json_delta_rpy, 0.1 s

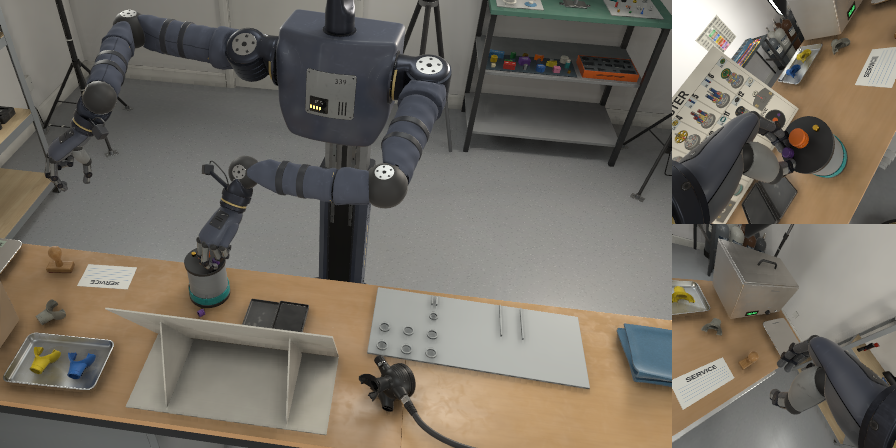R 439 -541 232, 0 0 -100, 64 -77 0, 35, tips 15 22 124, 24 72 126, 7 72 126, -10 40 66, -22 39 59. L 492 -163 132, -1 1 -100, -94 35 1, 17, tips 15 -32 125, 24 -64 125, 6 -63 126, -10 -42 56, -22 -42 51. Base. Camera 1375 335 1112, -73 -18 -66, -26 96 3

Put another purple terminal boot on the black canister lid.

{"left": {"grip": 0.28, "index": {"index_x": 0.0, "index_y": 0.9, "index_z": 0.0}, "ring": {"ring_x": 0.0, "ring_y": 1.0, "ring_z": 2.3}, "little": {"little_x": 0.5, "little_y": 0.2, "little_z": 1.3}}}
